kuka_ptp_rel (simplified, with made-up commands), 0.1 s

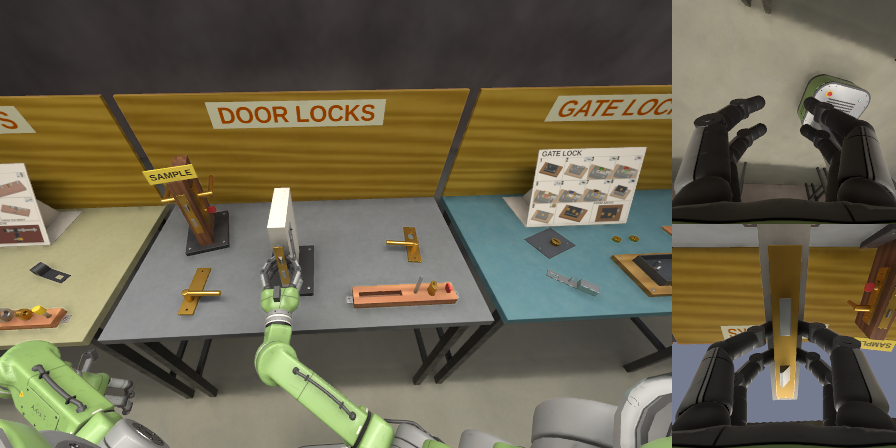R joints -55 4 4 88 78 62 154, 552 121 173, 100 3 1, -3 100 -2, 14, tips 19 -14 145, 18 16 146, -18 16 146, -18 -14 145. L joints 60 -9 58 44 43 -124 87, 277 542 -24, -7 -11 -99, 24 -97 9, 42, tips 18 29 147, 18 -29 147, -18 -29 147, -18 29 147. Torso joints 761. Base. Head -3 45. Camera 112 -3 761, 71 -3 -71, -5 -100 0

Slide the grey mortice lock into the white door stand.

R: GRIP(33.5)
R: SET_thumb({thumb_x 0.0, thumb_y -4.1, thumb_z 0.7})
R: SET_index({index_x 0.0, index_y 3.5, index_z 0.2})
R: SET_middle({middle_x 0.0, middle_y 2.6, middle_z 0.3})
R: SET_ring({ring_x 0.0, ring_y -4.0, ring_z 0.2})
L: GRIP(42.4)
